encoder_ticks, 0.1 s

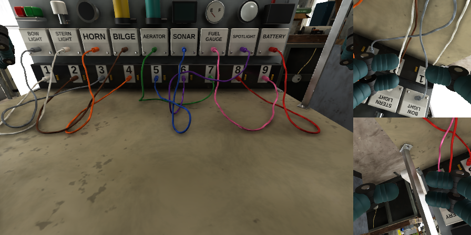R joints 27 71 4 133 48 -79 -22, 500 -344 129, 67 0 -74, 27 93 25, 26, tips 0 -22 130, 12 21 130, -12 21 130. L joints 61 104 -49 135 49 -52 4, 501 339 131, 67 0 -74, -26 93 -24, 25, tips 0 22 129, 12 -21 131, -12 -21 131. Torso joints 414. Base. Head 0 29. Camera 191 0 191, 88 0 -48, 0 -100 0
2351,2855,2092,3559,2600,1146,1795,26,0,-22,130,12,21,130,-12,21,130,2746,3228,1491,3584,2604,1456,2094,25,0,22,129,12,-21,131,-12,-21,131,414,0,0,2048,2047,2374

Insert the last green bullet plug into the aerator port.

done
